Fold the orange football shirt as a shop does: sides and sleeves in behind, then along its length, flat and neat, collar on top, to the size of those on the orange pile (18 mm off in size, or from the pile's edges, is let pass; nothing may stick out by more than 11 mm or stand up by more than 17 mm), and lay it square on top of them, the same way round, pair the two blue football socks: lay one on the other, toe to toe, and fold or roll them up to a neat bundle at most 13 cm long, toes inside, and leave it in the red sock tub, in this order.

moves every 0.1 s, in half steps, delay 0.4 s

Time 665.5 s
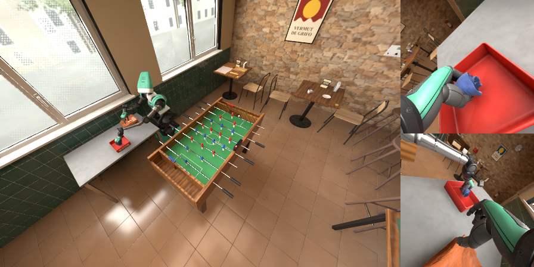C548 R211824610497598479487479403041t515508625i515585626m506544575r490540566l479539559e217828714 L203851531498600498569503572009t515464623i521439625m504440625r487443622l472442609e293805595

R500502500 L502496500
Re508494504 L500488498e498486506
Re511484511 L500476498t500499500e493468510
Re515474515 L500464502498500502500e493452512
Re517472519 L502466502e493442514
Re517470517 L500468502e489434511
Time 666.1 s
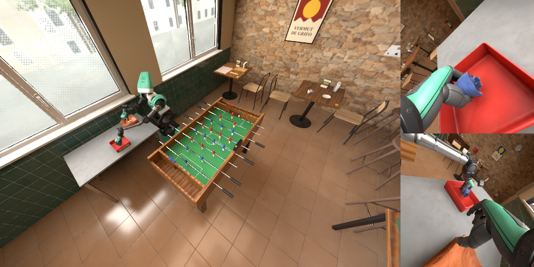C548 R211824610497598479487479403041t515508625i515585626m506544575r490540566l479539559e217828714 L203850531498600498569503572012t515466624i521438626m504440625r487444622l472443609e293805595

Re513474515 L500472500e490434509
R500500500e509478512 L500478500e488438507
Re508484508 L500488500e488448505
L500496500500498500500e492470504
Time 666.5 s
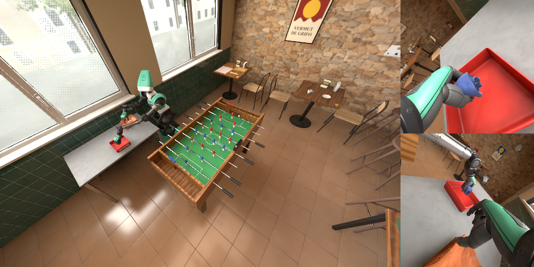C548 R211824610497598479487479403041t515508625i515585626m506544575r490540566l479539559e220824716 L203844531498600497569504572013t515467625i521438626m504440625r487444622l472443609e292796597

Le494492502
L500500498500500500500
hold
hold
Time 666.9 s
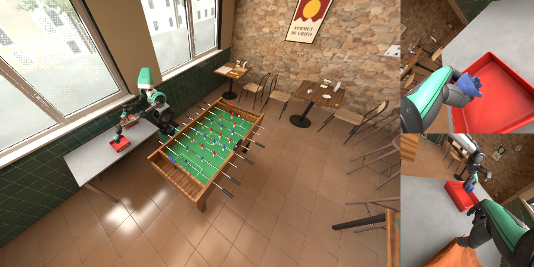C548 R211824610497598479487479403041t515508625i515585626m506544575r490540566l479539559e222818719 L203839531498600497569503572013t515467625i521438626m504440625r487444622l472443609e289781599

L502488502
L506478508498500502500
L511472513
L515472515498502502500
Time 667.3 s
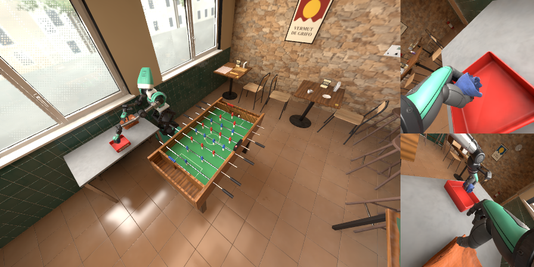C548 R211824610497598479487479403041t515508625i515585626m506544575r490540566l479539559e222819719 L203840531498600497569503572013t515467625i521438626m504440625r487444622l472443609e289782599

L517474517498502504500
L521484521
L523490525e534544498
L527490529500500500500e542540492
